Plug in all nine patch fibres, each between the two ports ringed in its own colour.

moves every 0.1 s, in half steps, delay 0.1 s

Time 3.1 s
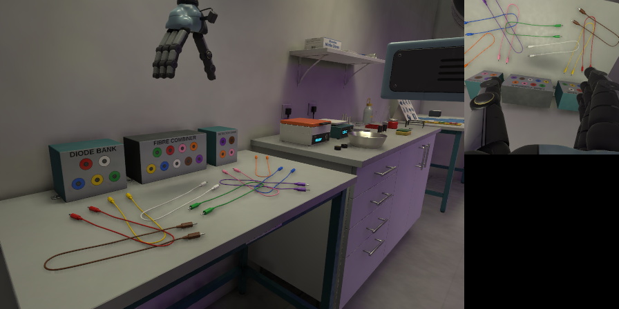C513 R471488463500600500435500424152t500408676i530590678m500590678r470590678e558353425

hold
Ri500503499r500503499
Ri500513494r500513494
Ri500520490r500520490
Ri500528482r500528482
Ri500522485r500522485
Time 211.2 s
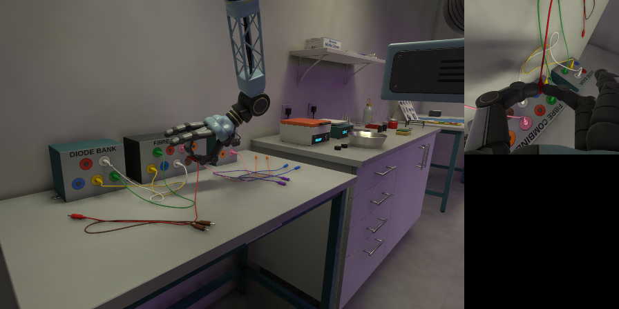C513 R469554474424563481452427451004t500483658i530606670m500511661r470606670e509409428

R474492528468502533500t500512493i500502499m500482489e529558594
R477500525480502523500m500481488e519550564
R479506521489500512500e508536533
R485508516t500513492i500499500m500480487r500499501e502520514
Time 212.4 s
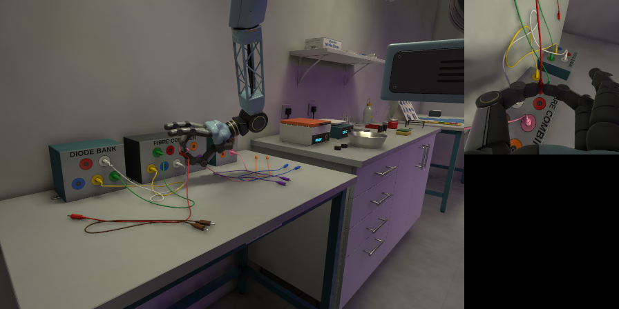C513 R462554481413541472468411469004t500483658i530597675m500511661r470598675e515422449

hold
R494498508497498497500
R485498519496494495500
R477498525496492495500
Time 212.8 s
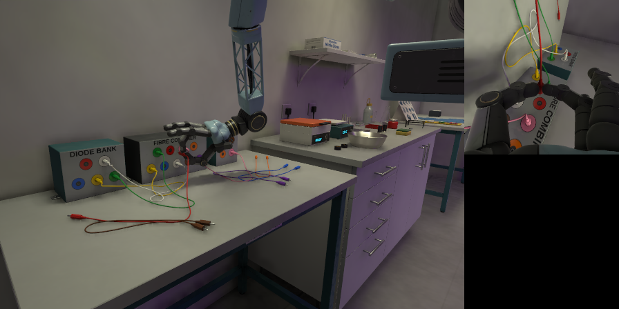C513 R461554482414542470467411469004t500483658i530596676m500511661r470595676e515422449

R476498527496492495500
R477498525
R482500521
R486500515500500500500
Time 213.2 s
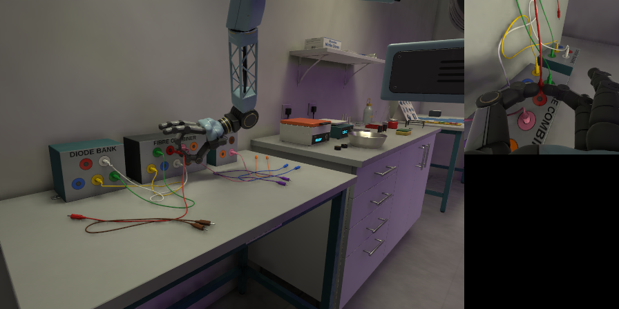C513 R456553487417543465466411470004t500483658i530596676m500511661r470595676e516424451

R488500511
R491500508
R494500508
R494498508
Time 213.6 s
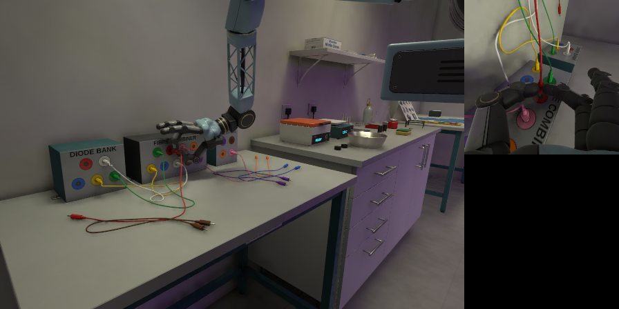C513 R454554490417543465466411470004t500483658i530596676m500511661r470595676e516426451

R492498509
R491500508
R492500509t500513493i500499501m500480488r500499500
Rt500515491m500477485
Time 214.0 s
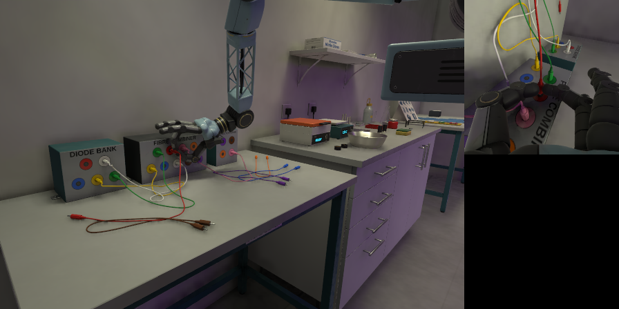C513 R453554491417543465466411470004t500483658i530596676m500511661r470595676e516427452

Rt500517489m500474482
Rt500519487m500471479
Rt500521485m500468476
Rt500523483m500466472
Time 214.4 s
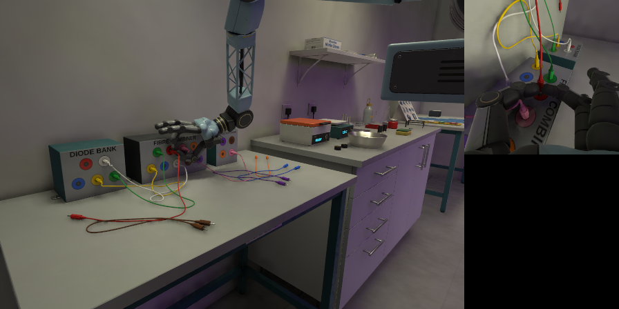C513 R452554491417543465466411470004t500484659i530595677m500511661r470594676e516427452

Rt500524483
R500498503m500466473
Rt500525482m500466473
R503498503t500523483m500473480
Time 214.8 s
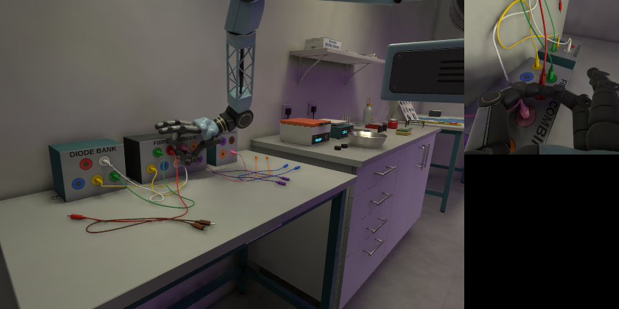C513 R452553492417543465466411470000t500487658i530595677m500504656r470594676e516427452

R503500503
R500500503
Rt500522484m500472479
hold
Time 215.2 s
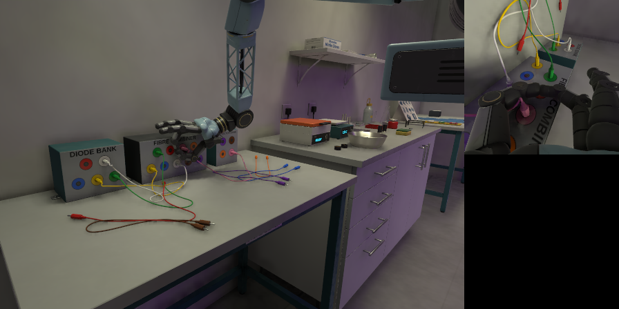C513 R452553492417543465466411470000t500487658i530595677m500504657r470594676e516427452

hold
R512496487
R523492469t500516488i500507496m500479486r500507497
R529490445503500497500t500503496i500517491m500497497r500516492
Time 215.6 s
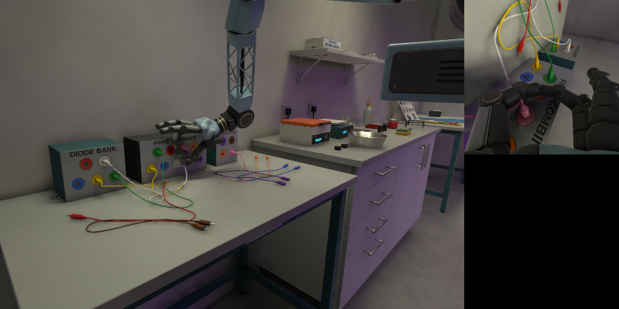C513 R454553490417543466466411470000t500487658i530595677m500504657r470594676e516426452

R526492427508498491500t500493499i500527483m500513503r500522487
R517496410516496478500t500492499i500522485m500515503
R507502406522494467500t500493500i500515488m500514504r500515489
R499508408525494462500r500510493e472426381
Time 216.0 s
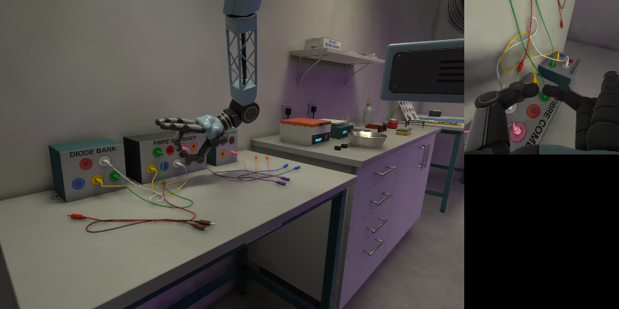C513 R459552475422554468458417463009t500482657i530620661m500514659r470615664e513416442

R494514417528496459500r500507495
R492518424527496458500i500501499r500504497
R491524423528496456500
R488528426528496456500
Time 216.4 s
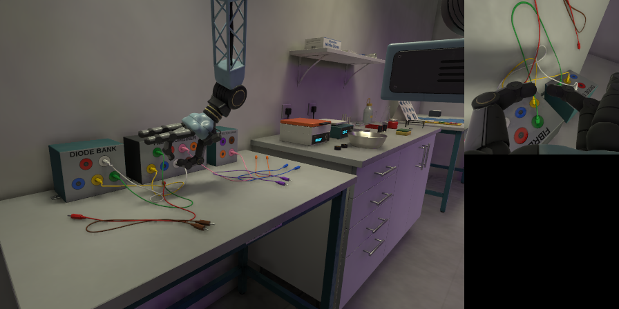C513 R458555460439576477441437449016t500479658i530625657m500519660r470624658e508404417

R487530431527498455500
R487532440527498455500e480512366
R486534448527500458500
R486538454525500462500
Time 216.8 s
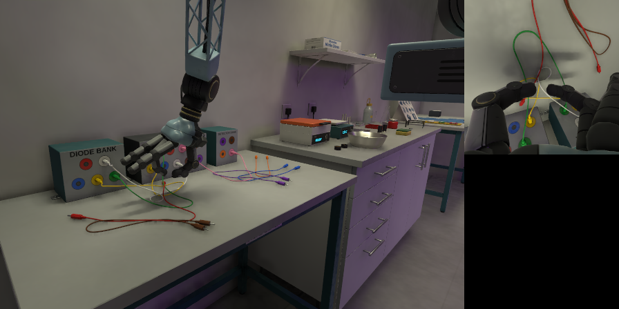C513 R457563445469595494427472438017t500478658i530625657m500519660r470625657e504402390

R487536464522500467500
R492538475516500478500
R497534484508500488500
R500528494503500495500
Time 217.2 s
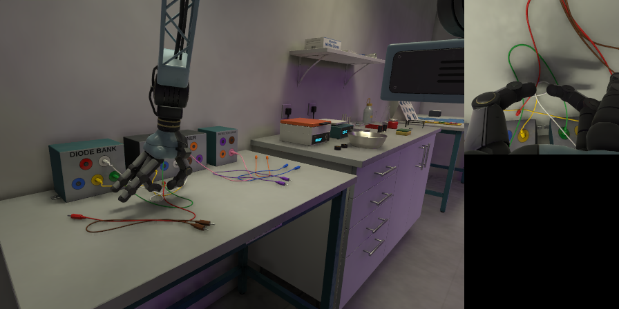C513 R455571438489599507423496436017t500478658i530625657m500519660r470625657e500413368

R499516498
R500508497
hold
hold
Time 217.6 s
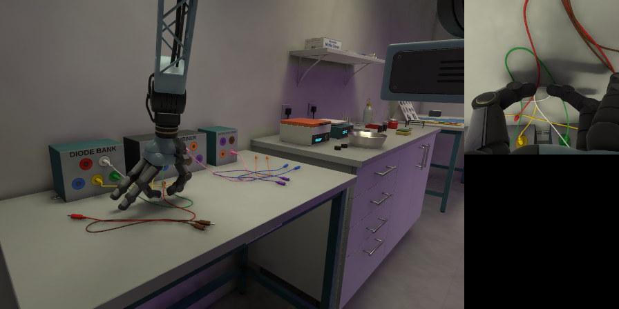C513 R455574438490599507423497436017t500478658i530625657m500519660r470625657e499418366

hold
R503508503t500501500m500499500
R507516505
R507520505
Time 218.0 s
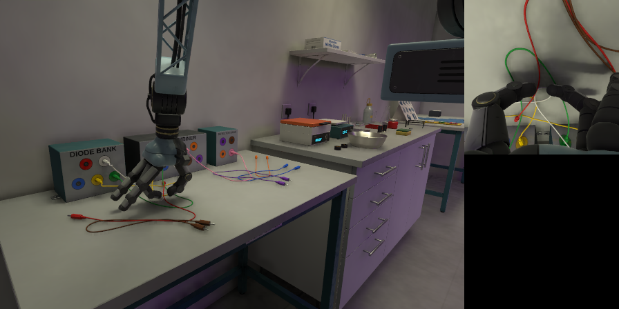C513 R455575438490599507423497436016t500479658i530625657m500519660r470625657e498418366

R504518502
R501516502
R500514500
R500508500
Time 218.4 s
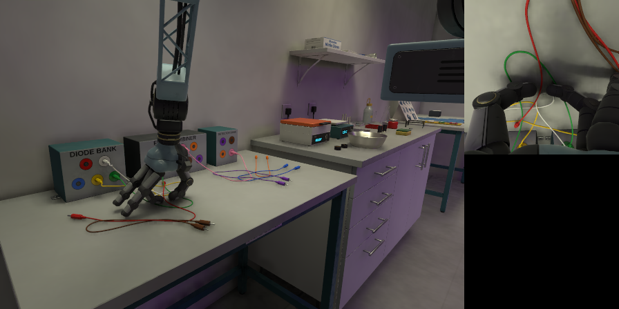C513 R456579438490599507423497436015t500479658i530625657m500518660r470625657e497421367

R500504500
R500502500
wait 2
R500502500t500502500m500497500
R500504500t500504500m500495500
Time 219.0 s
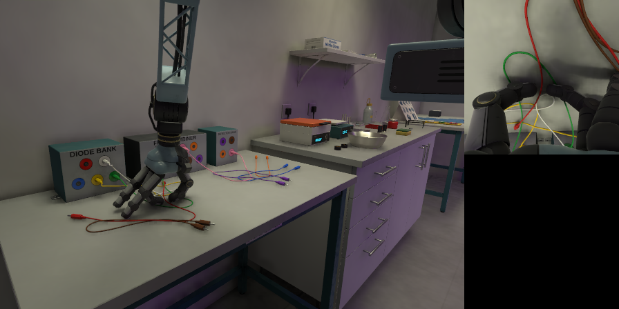C513 R456579438490599507423497436015t500480657i530625657m500518660r470625657e497421368

hold
Rt500503501m500496501
Rt500503501m500496501
Rt500503501m500496501
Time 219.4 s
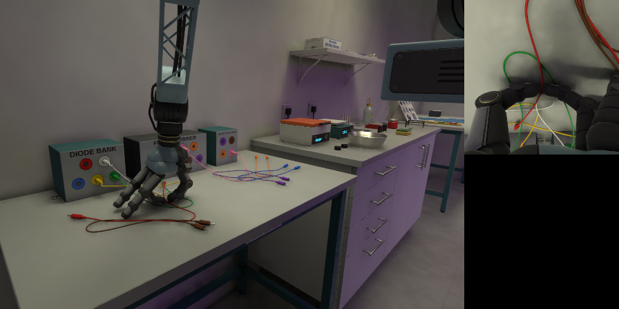C513 R456580439490599507423497436006t500483657i530625657m500513660r470625657e497422368

R500502500497500505500t500503500m500495500
R500502500492500509500t500504500m500495500
R503498503488500513500m500495500
R504496502488500516500t500503501m500495500
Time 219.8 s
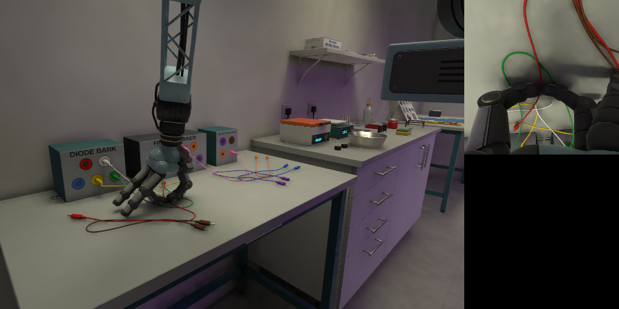C513 R456579438486599504424492436000t500487657i530625657m500508660r470625657e497419372

R501496502491500511500t500504501m500495500
Rt500502500m500498499
R499500498498500501500t500508495i500497503m500485490r500498501
Rt500516489i500493506m500474480r500495505
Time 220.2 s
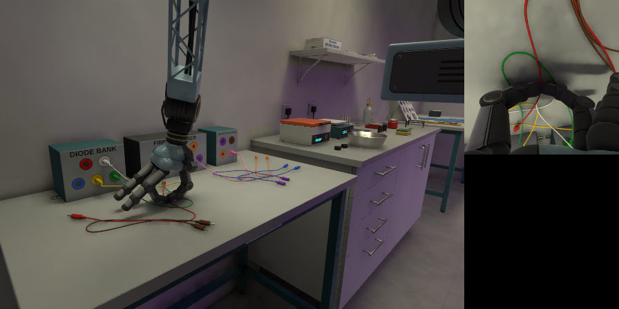C513 R456579438480598499424484437000t500488659i530625657m500508662r470625657e498415381

Rt500516489i500493506m500473480r500492507
R501500502i500492506m500473480r500492506
Ri500492506r500492506
Rt500516489i500492506m500473479r500492506
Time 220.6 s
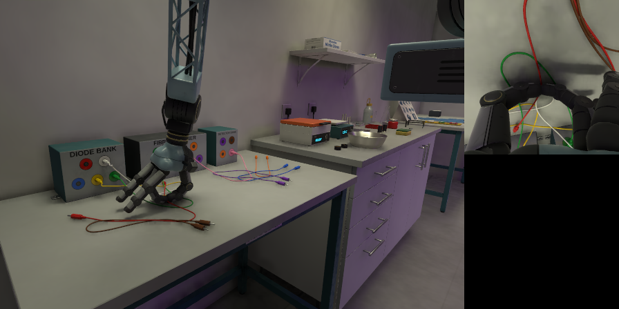C513 R456579438480598499424484437000t500489657i530616664m500506661r470616664e498415381

R501498502i500492505m500472478r500492505
R504490505t500517488i500492505r500492505
R511476509i500492505m500471477r500493505
R519456518t500518488i500492505m500470476r500492504
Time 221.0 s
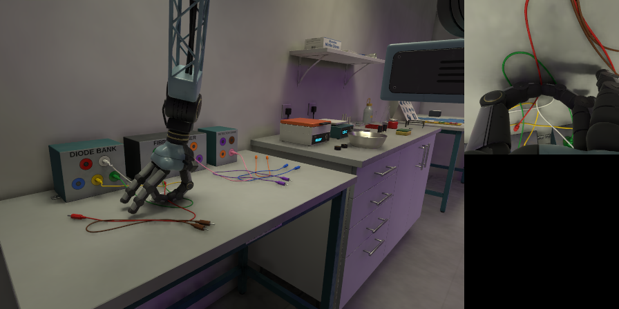C513 R456578439480598499424484437000t500489657i530608670m500506661r470607670e498414381

R528440526i500493504r500494503
R541430531498496501500t500518487i500496502m500469475r500499500
R551428537498494501500t500519486m500468473r500497501
R564434540497490503500t500520485i500498500m500467471r500496502
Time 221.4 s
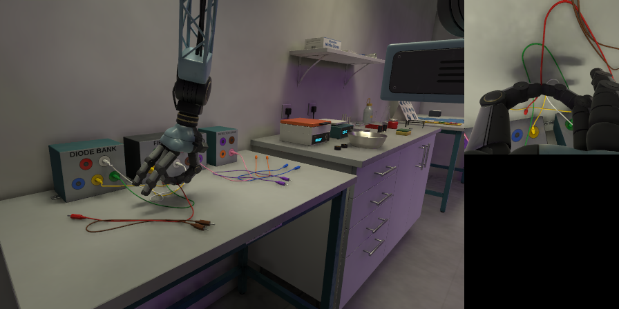C513 R462567443479598499425483436000t500489657i530600675m500506661r470600674e503404383

R573448537494486502500i500498501
R580468533493482504500i500497501r500496502
R582488527494480505500i500497501
R581510514494480505500
